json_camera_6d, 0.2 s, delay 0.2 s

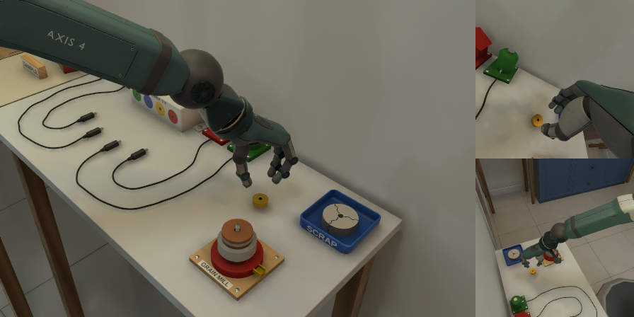R 38 30 787, -3 79 61, 92 -21 32, 32, tips 15 24 124, 24 71 126, 6 71 125. Base. Camera 577, 2 -79 -61
{"arm": {"position": [0.038, 0.030, 0.787], "rotation": [-0.382, -0.572, 0.726, 0.924, -0.213, 0.318], "gripper": 0.032, "thumb": [0.015, 0.024, 0.124], "index": [0.024, 0.071, 0.126], "middle": [0.006, 0.071, 0.125]}, "base": [0.000, 0.000, 0.000]}

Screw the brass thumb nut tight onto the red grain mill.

{"arm": {"position": [0.039, 0.041, 0.803], "rotation": [-0.390, -0.574, 0.720, 0.921, -0.224, 0.320], "gripper": 0.035, "thumb": [0.015, 0.022, 0.125], "index": [0.024, 0.072, 0.126], "middle": [0.006, 0.072, 0.125]}, "base": [0.000, 0.000, 0.000]}
